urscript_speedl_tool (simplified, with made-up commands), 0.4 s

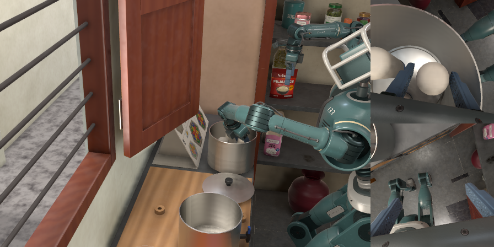R 487 737 1857, 0 100 0, 35 0 94, 110. L 282 968 1674, 43 85 30, 57 0 -82, 61. Base. Camera 1092, 1 47 88, 100 -3 0

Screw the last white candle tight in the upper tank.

right: speedl(in_tool([0.000, 0.000, 0.000, 0.00, 0.00, 0.00]), a=5)
right: rq_move(0)
left: speedl(in_tool([-0.001, 0.001, -0.002, 0.01, -0.33, 0.00]), a=5)
left: rq_move(115)
set_base([0.000, 0.000, 0.000])
